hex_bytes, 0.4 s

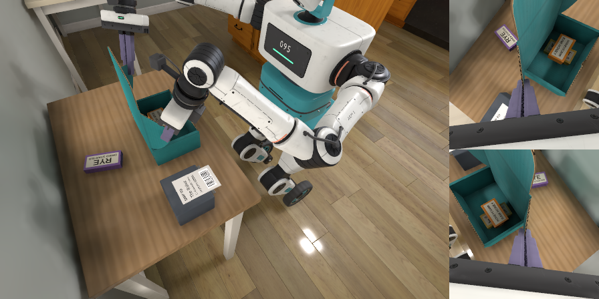R -305 466 664, -10 90 -43, -98 -2 17, 2. L -142 474 396, -43 90 12, 32 2 95, 2. Base. Camera 644, 2 80 60, 100 -2 0

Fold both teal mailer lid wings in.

7F06F7818639865B29FFF7F890A81D9BD8664F2FD3800800800
